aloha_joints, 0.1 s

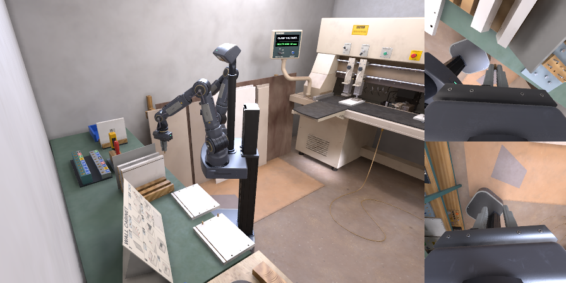R joints 24 -17 -31 133 -27 48 6, 150 -418 155, 0 0 -100, -71 -71 0, 34. L joints -56 26 -49 110 0 54 76, 398 150 192, 1 0 -100, 92 -38 1, 6. Torso joints 577. Base. Camera 43 1611 946, 3 -90 -43, -100 -3 -1
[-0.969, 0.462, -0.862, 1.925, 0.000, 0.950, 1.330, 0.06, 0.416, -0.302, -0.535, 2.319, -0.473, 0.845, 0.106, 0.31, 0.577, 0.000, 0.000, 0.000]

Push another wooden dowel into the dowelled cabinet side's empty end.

[-1.032, 0.292, -0.953, 2.057, -0.140, 0.951, 1.321, 0.00, 0.417, -0.303, -0.534, 2.320, -0.474, 0.845, 0.107, 0.31, 0.577, 0.000, 0.000, 0.000]
